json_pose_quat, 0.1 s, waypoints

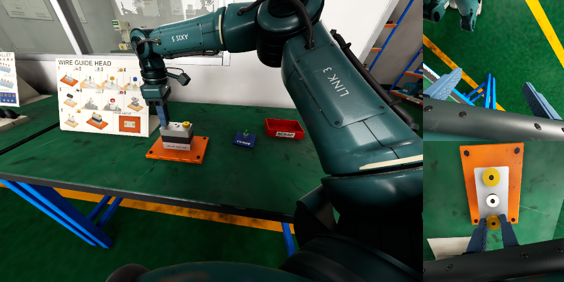R 548 -100 118, 1 0 -100, -90 44 -1, 23. L 264 387 240, 0 0 -100, 0 100 0, 110. Base. Head -28 37. Camera 106 -41 345, 70 -37 -60, -47 -88 0
{"right": {"position": [0.548, -0.100, 0.118], "rotation": [0.005, -0.530, 0.848, -0.004], "gripper": 0.023}, "left": {"position": [0.264, 0.387, 0.240], "rotation": [0.000, 0.000, 1.000, 0.001], "gripper": 0.110}, "base": [0.000, 0.000, 0.000], "head": [-0.488, 0.646]}

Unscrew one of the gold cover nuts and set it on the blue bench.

{"right": {"position": [0.547, -0.099, 0.118], "rotation": [0.005, -0.734, 0.679, -0.002], "gripper": 0.000}, "head": [-0.485, 0.645]}
